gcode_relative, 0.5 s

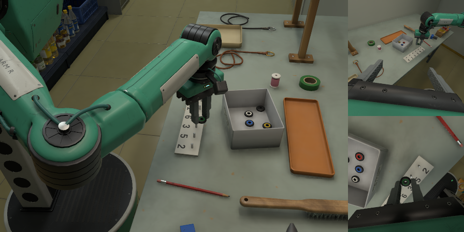R 562 -207 80, 1 -2 -100, -80 -61 0, 24. L 432 196 328, 47 -72 -51, -84 -54 -3, 110. Camera 545 -840 625, -6 76 -65, 100 5 -4

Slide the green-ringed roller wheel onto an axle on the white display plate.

T1 G91 G1 X-16.3 Y1.3 Z-29.8 A0.0 B0.0 C6.6 S16.0
T2 G91 G1 X0.4 Y-0.1 Z-0.2
